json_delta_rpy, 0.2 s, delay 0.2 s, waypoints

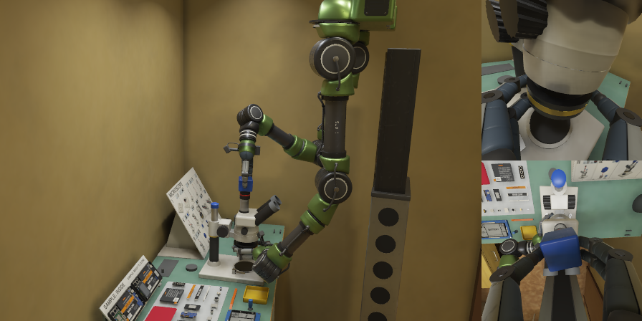R 377 77 1133, 2 -3 -100, 23 -97 3, 45, tips 0 -31 145, 12 30 146, -12 32 146. L 363 77 884, 77 -62 -16, -61 -78 10, 71, tips 0 46 145, 12 -52 146, -12 -32 145. Base. Camera -105 1579 1591, 31 -92 -23, -95 -32 3

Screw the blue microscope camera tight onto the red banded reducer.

{"right": {"position": {"x": -0.3, "y": 0.2, "z": 0.4}, "rotation": {"roll": 0.6, "pitch": 0.0, "yaw": -13.6}, "grip": 0.24, "thumb": {"thumb_x": 0.0, "thumb_y": 21.5, "thumb_z": -6.3}, "index": {"index_x": 0.0, "index_y": -16.8, "index_z": -4.0}, "middle": {"middle_x": 0.0, "middle_y": -17.0, "middle_z": -3.3}}, "left": {"position": {"x": 0.0, "y": -0.5, "z": 0.6}, "rotation": {"roll": 0.1, "pitch": 0.2, "yaw": -0.2}, "grip": 0.44, "thumb": {"thumb_x": 0.0, "thumb_y": -13.6, "thumb_z": -0.5}, "index": {"index_x": 0.0, "index_y": 23.3, "index_z": -1.0}, "middle": {"middle_x": 0.0, "middle_y": 1.8, "middle_z": 0.2}}, "base": {"forward": 0.7, "left": -0.3, "turn_left": 0.0}}
